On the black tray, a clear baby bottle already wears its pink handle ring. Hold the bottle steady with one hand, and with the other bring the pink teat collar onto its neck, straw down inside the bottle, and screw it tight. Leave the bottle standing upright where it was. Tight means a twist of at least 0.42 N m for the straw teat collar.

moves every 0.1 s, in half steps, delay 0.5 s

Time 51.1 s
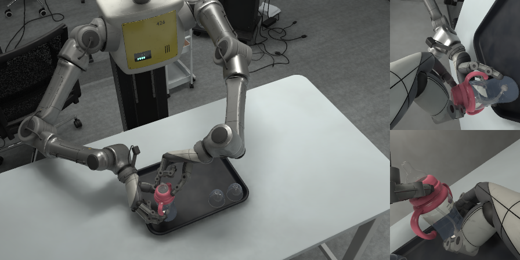C547 R477789438587544479476501403049t513516634i525581636m507582635r489547560e363779514 L480764441457564437583501444024t514477633i516422636m507452569r489454561e534717541

Rt503543486 Lt501462487
Rt503543486 Lt501462487
Rt503543486 Lt500472492i505532489
Rt502543486 L500498504t500492499i502510499
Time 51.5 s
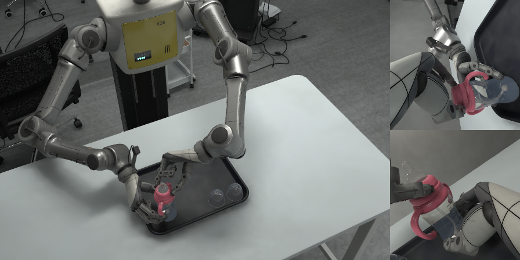C547 R477789438587544479476501403049t513516634i525581636m507582635r489547560e363779514 L480764441456564437583501444024t514477633i516422636m507451568r489454560e534717541

Rt502543486 Lt500501500i500499500
Rt502543486
Rt502543487 Lt500501500i500500499
Rt502543487
Rt502543487 Lt500503500i500498500
Rt502543486 Lt499505500i500495500m500501504r500501504
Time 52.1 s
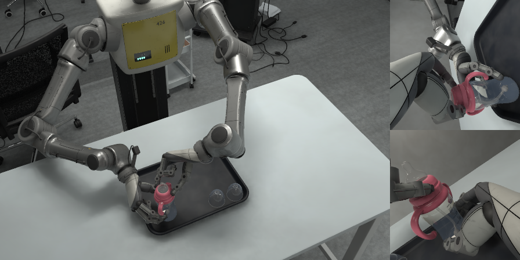C547 R477789438587544479476501403049t513516634i525581636m507582635r489547560e363779514 L480764441457565437583501444025t514478633i515422636m507451568r489454560e535717541

Rt502543486 Lt499505500i501495500m500502507r500501506
Rt502544486 Lt500502500i501498500m500502508r500501506
Rt502544486 L502498505500498500500t500501500i501499500m500500507r500501506
Rt502544486 L498500506499484502500t499503500i500497500m500499505r500502505
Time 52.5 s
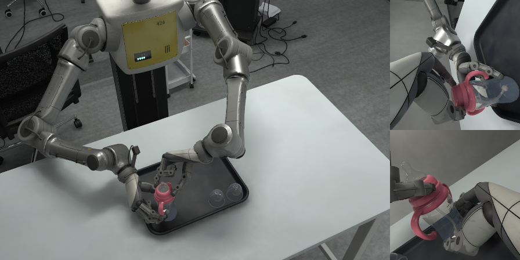C547 R478789439587544479477501403049t513516634i525581636m507582635r489547560e363779513 L480764441457564437583501444028t514480633i515419635m507451568r489454560e535717541

Rt502544486 L495500507498466504500i500497500
Rt502544486 L492496510498444506500t500502500m500500502
Rt502544486 L489496511498432506500
Rt502544486 L491496511498438504500
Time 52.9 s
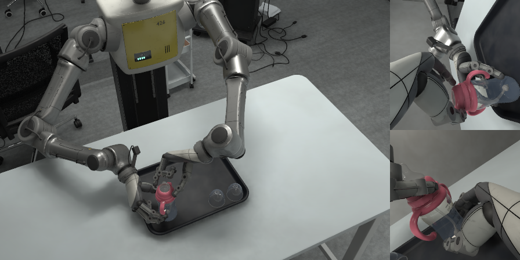C547 R478789439587544479477500403049t513516634i526581636m507582635r489547560e363779514 L480764441456564437583501444035t513485634i516414635m507454574r489455566e534717541

Rt502544486 L494498508499454502500
Rt502544486 L498498506500474500500
Rt502544486
Rt502544486
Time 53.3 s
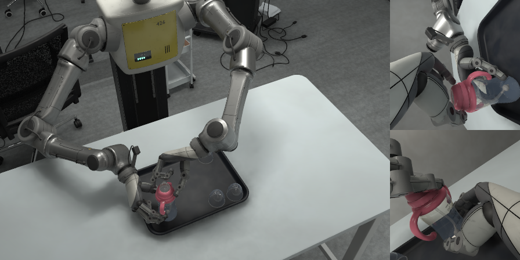C547 R478789439587544479477500403049t513516634i526581636m507582635r489547560e363779514 L479765440472563428594504466039t512487634i516412635m507453579r489457571e545709545

Rt502544486
Rt502544486 L501498503t500499501i500502500
Rt502544486 L502498501i500501500
Rt502544486 Lt500492500i501508500m500500499r500500499
